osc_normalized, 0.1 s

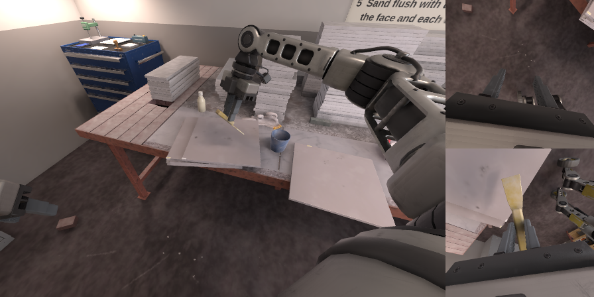R 522 -269 1029, -2 32 -95, -99 -14 -3, 19. L 426 228 1000, 33 -9 -94, -26 -97 0, 55. Base. Head -27 43. Camera 114 -38 1323, 65 -33 -68, -46 -89 0

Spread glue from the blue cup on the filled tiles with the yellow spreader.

[-0.013, 0.153, -0.064, -0.052, -0.034, 0.178, 1.00, 0.000, 0.000, 0.000, 0.000, 0.000, 0.000, -0.01, 0.000, 0.000, 0.000, 0.000, 0.000]
